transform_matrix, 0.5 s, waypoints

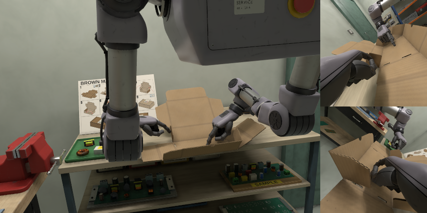R 420 -133 855, 0 7 -100, 3 100 7, 0, tips 32 78 94, 27 112 121, 5 40 64, -11 37 59, -27 36 54. L 479 134 886, 15 -35 -93, -33 86 -38, 0, tips 33 -78 95, 26 -109 122, 5 -40 64, -11 -37 59, -27 -36 54. Base. Camera -448 237 1268, 96 -13 -25, -16 -98 -8
right matrix: -1.000 0.030 -0.004 0.420 0.030 0.997 0.073 -0.133 0.006 0.073 -0.997 0.855; gripper: 0.000; thumb: 0.032 0.078 0.094; index: 0.027 0.112 0.121; middle: 0.005 0.040 0.064; ring: -0.011 0.037 0.059; little: -0.027 0.036 0.054
left matrix: -0.931 -0.332 0.151 0.479 -0.364 0.864 -0.348 0.134 -0.015 -0.379 -0.925 0.886; gripper: 0.000; thumb: 0.033 -0.078 0.095; index: 0.026 -0.109 0.122; middle: 0.005 -0.040 0.064; ring: -0.011 -0.037 0.059; little: -0.027 -0.036 0.054
base: 0.000 0.000 0.000

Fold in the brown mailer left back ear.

right matrix: -0.999 0.039 0.001 0.417 0.039 0.999 0.025 -0.135 0.000 0.025 -1.000 0.844; thumb: 0.033 0.078 0.095; index: 0.025 0.095 0.126; little: -0.027 0.036 0.055
left matrix: -0.916 -0.071 0.396 0.512 -0.244 0.880 -0.407 0.076 -0.320 -0.469 -0.823 0.858; index: 0.026 -0.111 0.121; ring: -0.011 -0.037 0.060; little: -0.026 -0.036 0.055
